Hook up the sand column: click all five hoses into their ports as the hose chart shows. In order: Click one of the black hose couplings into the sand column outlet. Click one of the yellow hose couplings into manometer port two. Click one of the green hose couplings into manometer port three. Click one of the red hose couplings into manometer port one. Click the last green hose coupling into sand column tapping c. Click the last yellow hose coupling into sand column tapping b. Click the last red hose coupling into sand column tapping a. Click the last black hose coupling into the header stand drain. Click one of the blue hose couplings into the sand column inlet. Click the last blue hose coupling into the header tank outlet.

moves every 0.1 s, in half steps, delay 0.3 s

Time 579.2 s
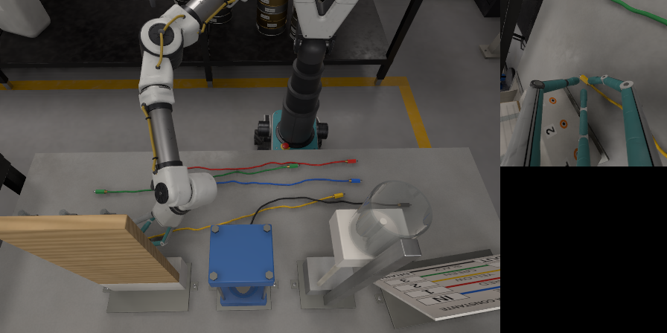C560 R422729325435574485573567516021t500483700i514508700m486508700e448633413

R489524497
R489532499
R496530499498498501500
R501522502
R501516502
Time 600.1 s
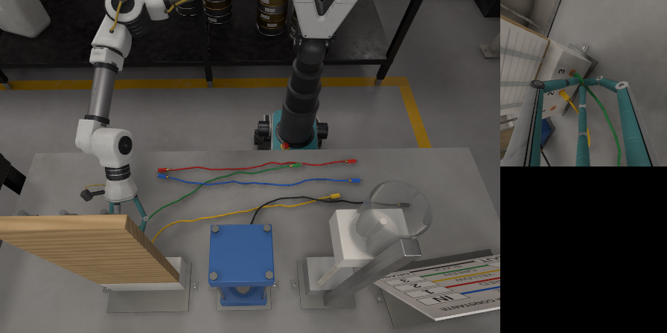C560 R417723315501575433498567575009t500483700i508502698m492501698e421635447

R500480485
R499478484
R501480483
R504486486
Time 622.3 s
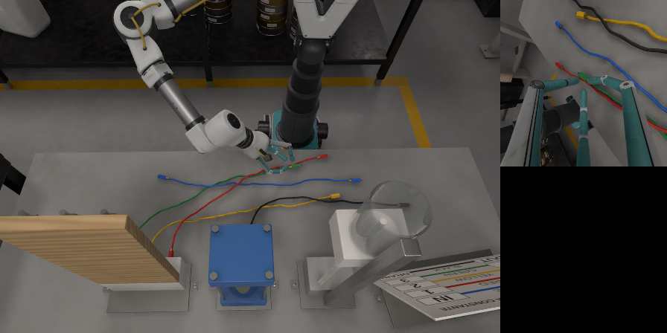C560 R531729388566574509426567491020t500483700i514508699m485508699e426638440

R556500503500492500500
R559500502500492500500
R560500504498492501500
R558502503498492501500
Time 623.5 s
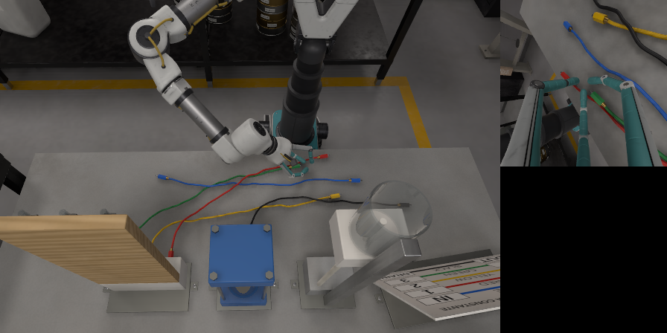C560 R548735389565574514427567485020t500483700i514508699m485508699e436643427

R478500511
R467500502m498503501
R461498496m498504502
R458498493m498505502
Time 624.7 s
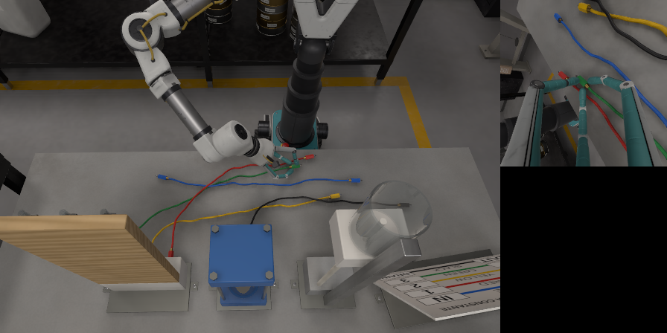C560 R535735388565574514427567485019t500483700i514508699m486505699e430643435

Rm498511502
Rm499512503
Ri501501501m499513503
Ri501502501m499514503
Ri480489493m517494495
Ri476487490
hold
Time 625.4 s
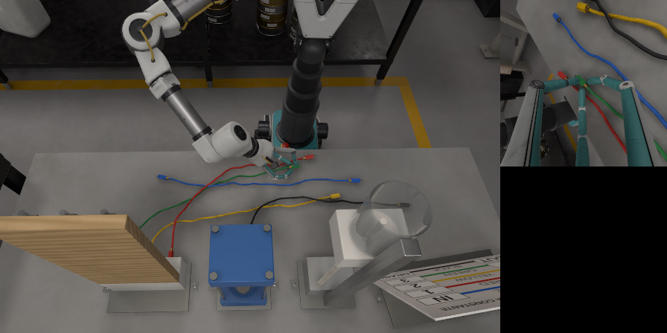C560 R535735388565574514427567485019t500483700i514507699m485504699e431643434

Rm522496493
Rm529499489
Rm533502487
Ri483497493m534503486
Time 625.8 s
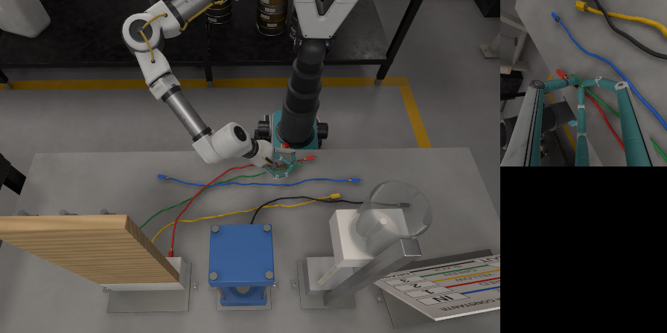C560 R535736387565574514427567485009t500483700i505500696m490499697e431644434

Rm533503486
Rm533503486
hold
hold
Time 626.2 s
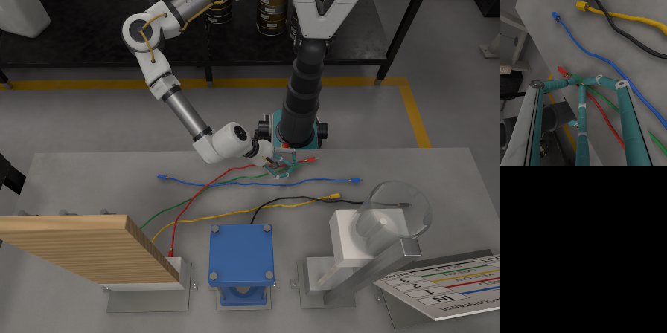C560 R535736388565574514427567485008t500483700i509499697m495501697e431644434

R502482499
R499464498500502500500e490480507
R489442485500516500500m505494497e479466519
R478432469500530500500m494483500
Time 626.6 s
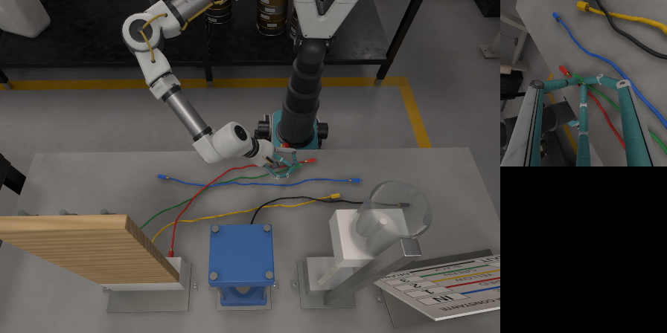C560 R535736388565574514427567485008t500483700i511499697m497502697e431643434

R468436458500542500500m486489504
R464448453500546500500m495496501
R463458451500548500500
R465462450500550500500
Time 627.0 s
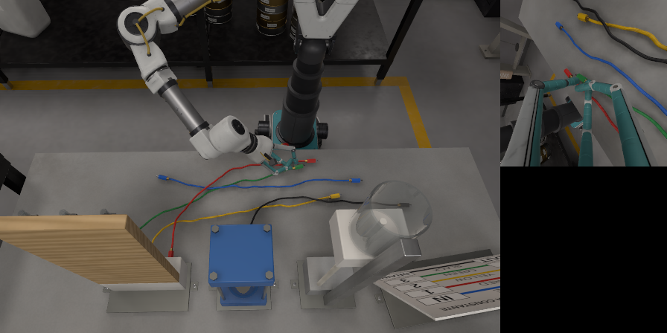C560 R534729385566574509426567490013t500483700i489491688m507502693e428639436

R465466450498550501500
R465468450498550501500m500497499
R465470450498550501500
R467470450500550500500
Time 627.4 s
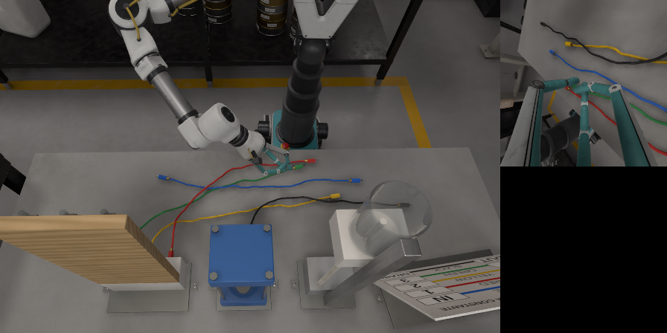C560 R527721375566575491426567511010t500483700i487492687m502501695e423634443

R467472450500548500500m500497499e494466508
R469474449500548500500
R469476449500548500500
R469476449500550500500
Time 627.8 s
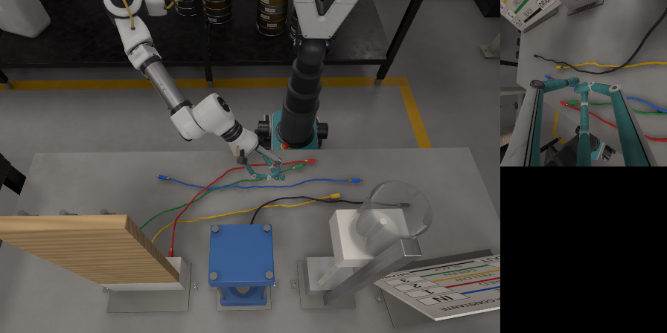C560 R520716364560575470433567534010t500483700i487492687m502501695e421628447

R469476449500550500500e506464487
R469478449500550500500e510476484
R471480450501550502500
R471480448501550502500
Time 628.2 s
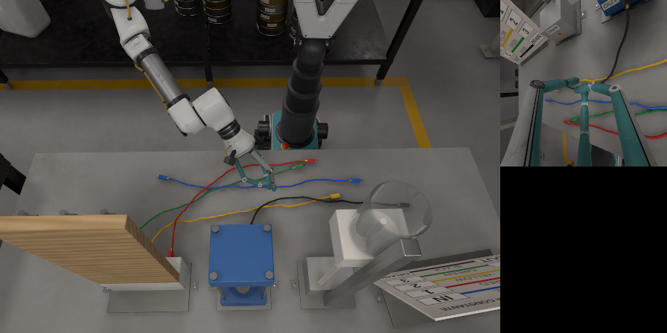C560 R514713355551574457444567549010t500483700i487492687m502502695e421623446

R470478445501550502500
R469478443501552502500
R469478443498552501500
R472480440498552501500
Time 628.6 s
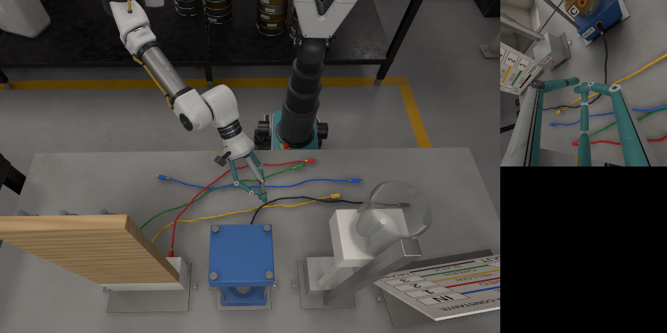C560 R508710346537574445459567562010t500483700i487492687m502502695e423619443

R476488432498550501500e537500446
R483498426499548503500e546500435
R490504436501538502500e542502442
R496504455500526500500e535506457
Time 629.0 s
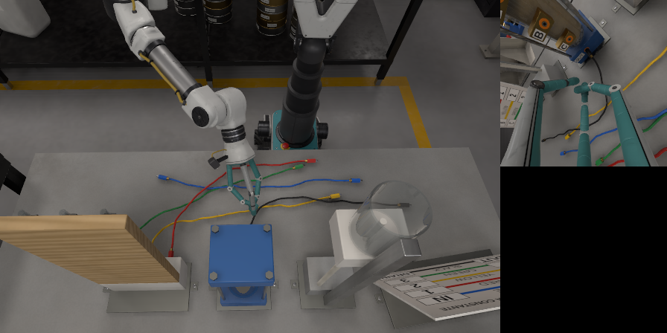C560 R500706334517574436481567572010t500483700i487492687m502502695e428618435

R498502475498516501500
R500500487
hold
hold
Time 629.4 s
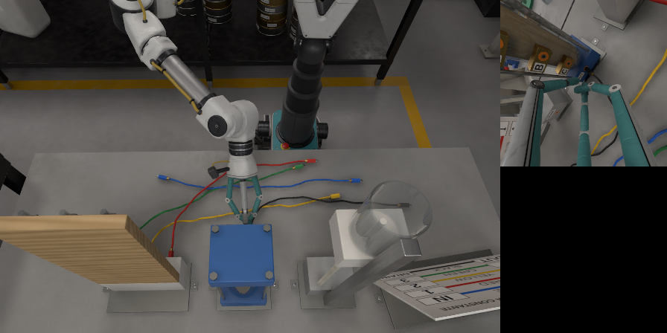C560 R497707324504575434496566575010t500483700i487492687m502502695e434618427

hold
hold
hold
Ri527516512m484507505
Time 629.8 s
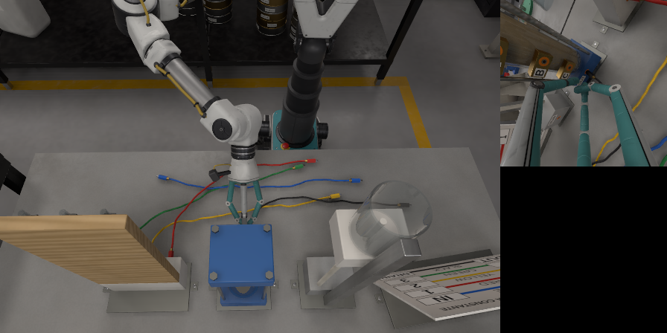C560 R497708322502574433498567574010t500483700i487492687m502502695e435618426

hold
hold
R501496502
R501488502
R503476501m499500500
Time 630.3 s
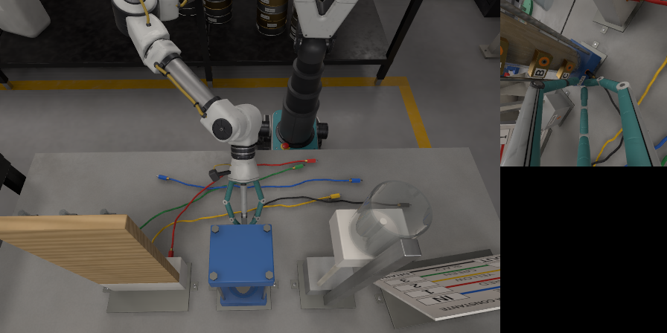C560 R497708322502574433498567574016t500483700i510505698m488508699e435618426

R503460503
R504454505500498500500
R511468522500484500500
R521490539502470499500
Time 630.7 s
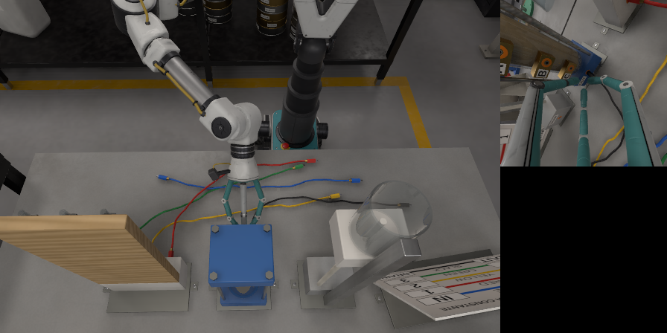C560 R497705322502574433498567574020t500483700i514507699m486508700e434617426

R525508553502458499500e469500541
R528514556500454500500
R529516558500452500500
R532518559500452500500
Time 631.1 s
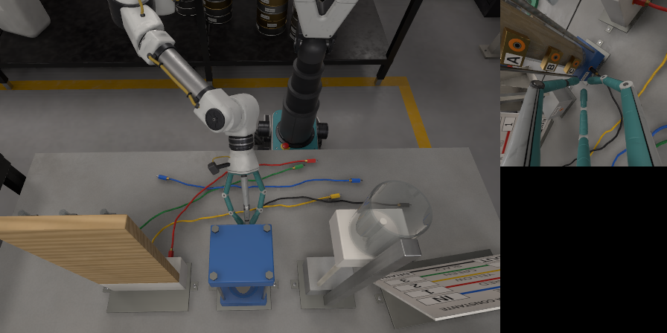C560 R499702326508575434490567574020t500483700i514508699m486508700e432616429

R532518559499452498500
R531518557499452498500
R530518555499452498500
R530518555500450500500
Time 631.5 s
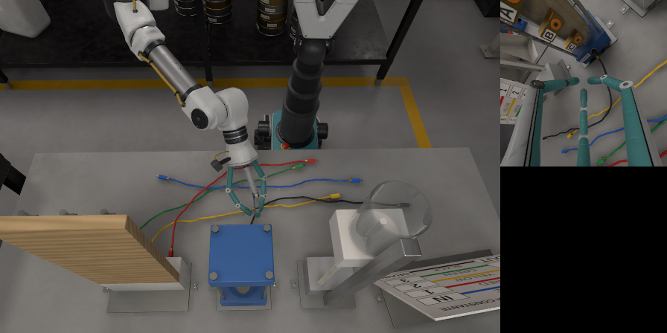C560 R506705337528575440468566568020t500483700i514508699m486508700e426617438

R530516555499450498500
R532516555499450498500
R532516555499452498500
R532516555497452499500
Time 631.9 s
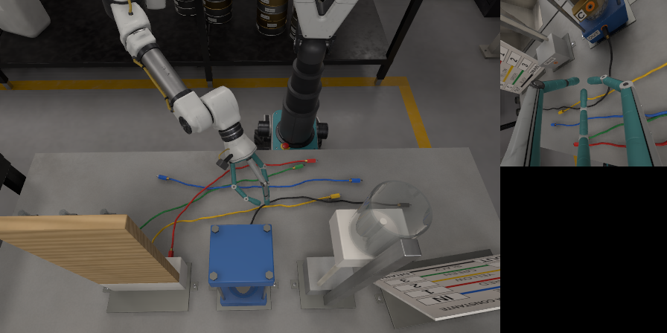C560 R511708345542575449453566558020t500483700i514508699m486508700e424620441

R535518556497450499500
R535518556499450498500e498532507
R534516554499450498500
R534516554499452498500
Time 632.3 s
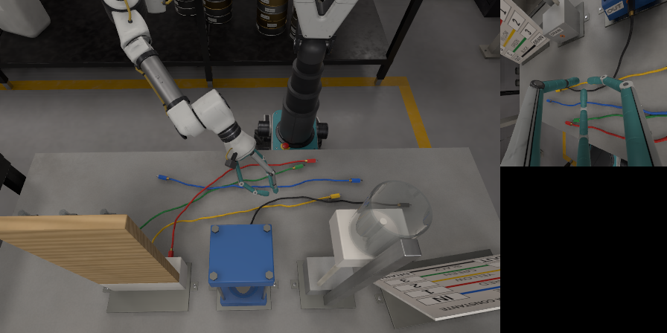C560 R517712356556575464438567541020t500483700i514508699m486508700e421628446

R536516554500452500500
R537518555500452500500
R536518554500450500500
R534520554500452500500
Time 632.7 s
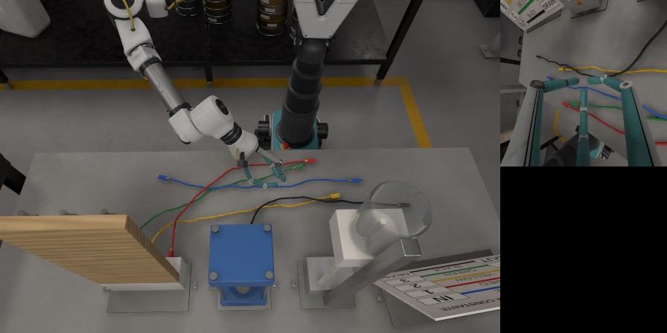C560 R523715366564574481429567522020t500483700i514508699m486508700e422632445

R536518554500452500500
R536522554500452500500
R538532553500452500500
R535542552500454500500
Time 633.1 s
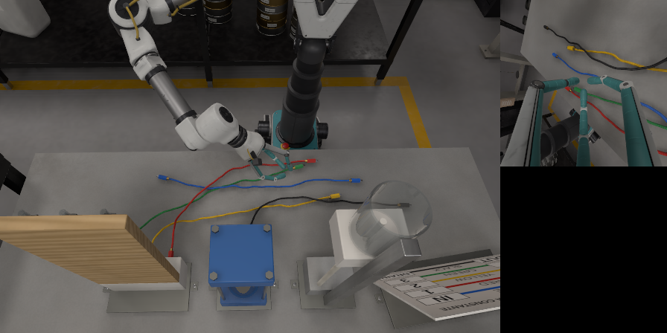C560 R528718375567574497426567504020t500483700i514508699m486508700e424634442

R528544541500464500500
R519536527500476500500e520518477
R511524515500486500500
R507514508
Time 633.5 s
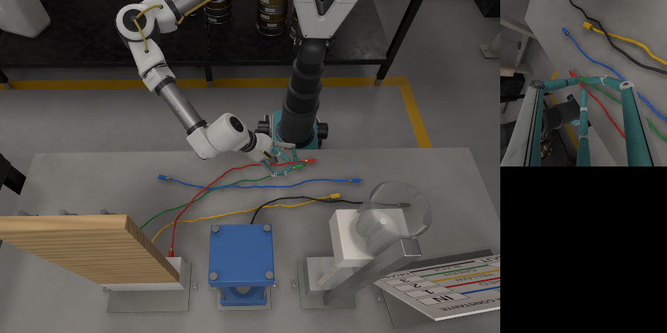C560 R534725386565574517428567482020t500483700i514508699m486508700e430640434

hold
hold
hold
hold
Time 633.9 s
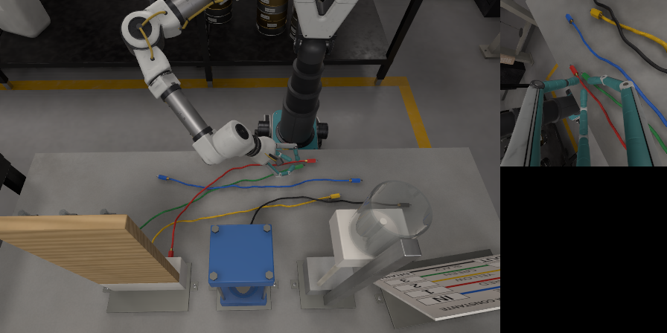C560 R536728388564574521429567478020t500483700i514508699m486508700e431641432

hold
R511512496
R520526491
R520532491
R513530496
R506522500
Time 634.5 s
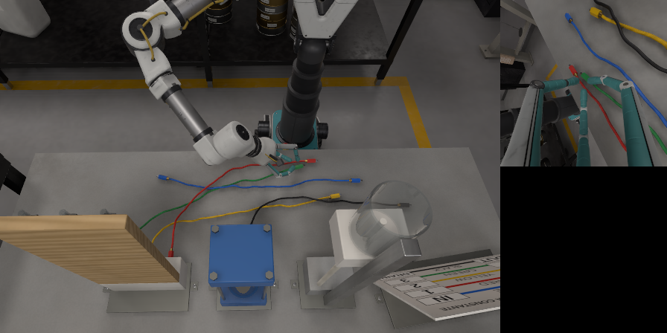C560 R536730387564574521429567478020t500483700i514508699m486508700e432641432

R503516503
R502510506
R500506506
hold
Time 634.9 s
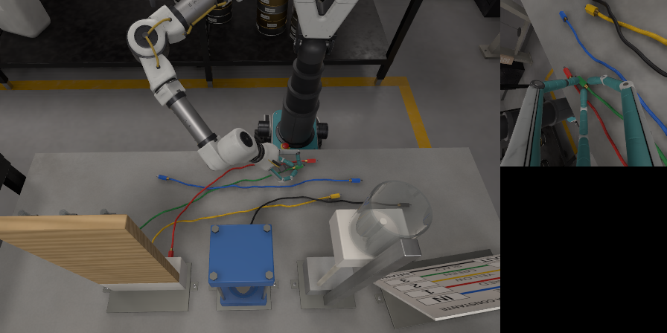C560 R538735386564574521429567478020t500483700i514508699m486508700e435645430

Ri500502501
Ri500503501
Ri500504501m498503501
Rm498504501
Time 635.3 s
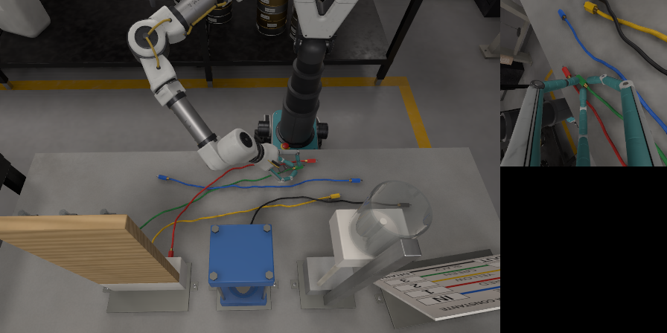C560 R538736387564574520429567478018t500483700i514506699m487506699e434645430

Ri500505501
Ri477490492m522489493
Ri476490492m522489492
Ri482491494m519490494
Ri486499496m515499496
Ri487501496m514501496
Ri486500496
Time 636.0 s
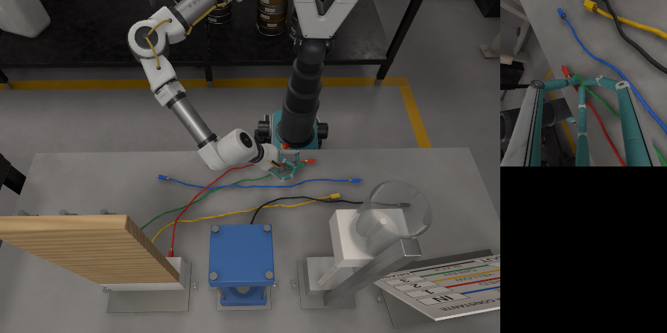C560 R538736387564574521429567478009t500483700i508500698m492500697e434645430

hold
hold
hold
hold
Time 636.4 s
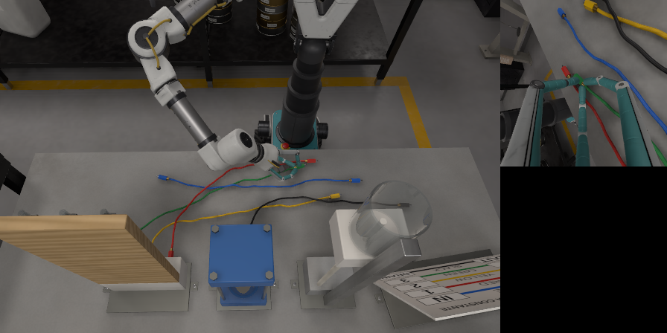C560 R538736387564574521429567478009t500483700i508501699m493501698e434645430

R503480501
R500462500498504501500
R489442487498516501500
R476434472500530500500
R467438462500540500500e460462544
R463448457500546500500
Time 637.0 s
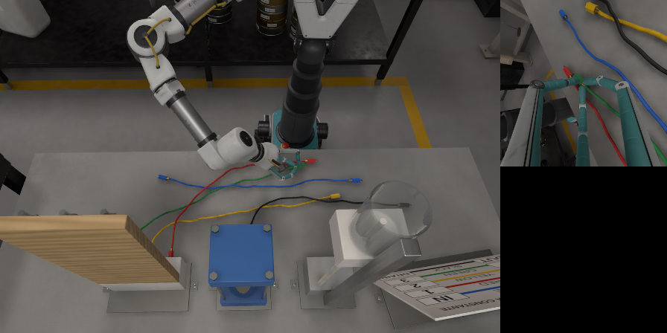C560 R538733387564574519429567479009t500483700i508502699m492501698e433643431

R463460455500548500500
R463466455500548500500
R463468455500548500500
R463470457500548500500
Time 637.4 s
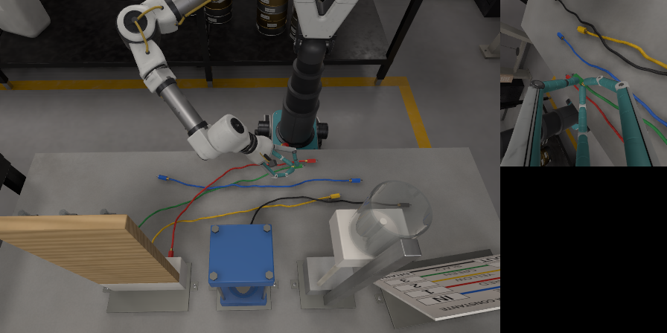C560 R533724380566574507426567492009t500483700i508502699m493501698e428638436

R465470457500548500500
R464470455500548500500
R464472455500548500500
R466474454498548501500e492470513
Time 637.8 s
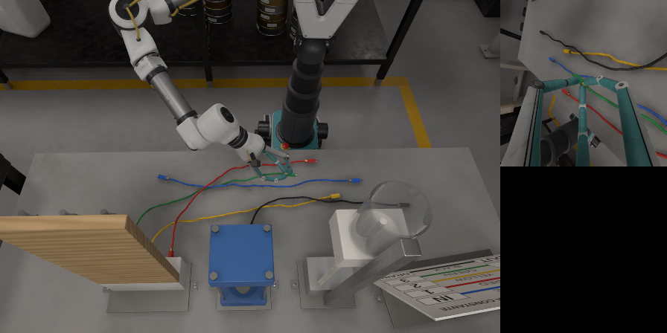C560 R526719370565574486427567516009t500483700i508502699m492501698e423634444

R466476454498548501500e496462506
R468478453499548503500e499462498
R469478455501548502500e501460496
R469480455501548502500e506462487
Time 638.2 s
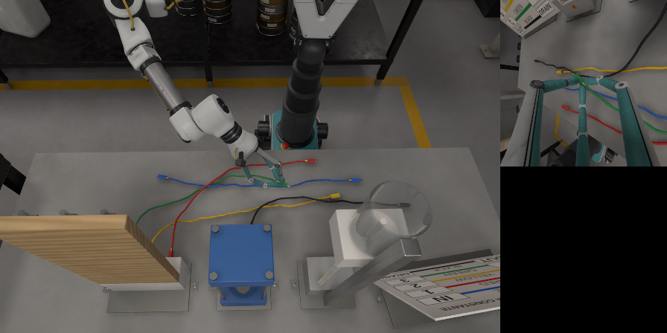C560 R520715362560574471433567533009t500483700i508502699m492501698e421630446

R468478453500548500500e506460487
R468480453500548500500e511462482
R470480453500548500500e512466479
R470480453501548502500e514474477
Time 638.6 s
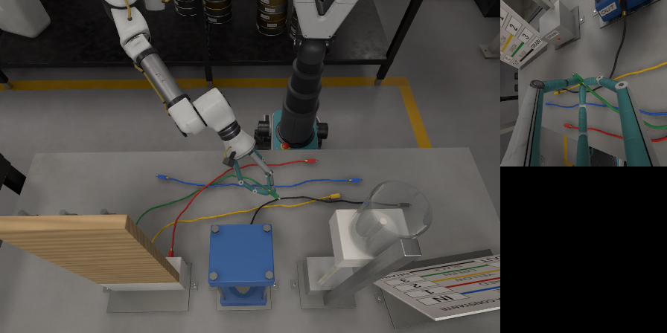C560 R513712352548575454446567552009t500483700i508502699m492501698e422621445

R470480453501548502500e517480474
R470478451501550502500
R469478449500550500500
R472480444498550501500
